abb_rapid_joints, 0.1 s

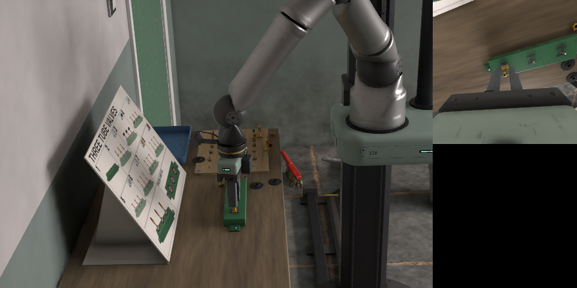R joints 27 40 -31 111 31 38 25, 344 -375 56, 0 -1 -100, -98 20 0, 18. Torso joints 521. Base. Camera 1827 -294 893, -90 -7 -42, -5 100 -6
MoveAbsJ [26.7,39.7,-30.6,110.8,31.3,37.8,24.5], vmax, fine, tool0;
g_MoveTo 18.3;
Set_torso [521.4];
Set_base [0.0,0.0,0.0];

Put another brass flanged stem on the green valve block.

MoveAbsJ [26.2,38.9,-31.3,110.8,30.7,38.6,25.0], vmax, fine, tool0;
Set_base [-0.3,0.0,0.0];
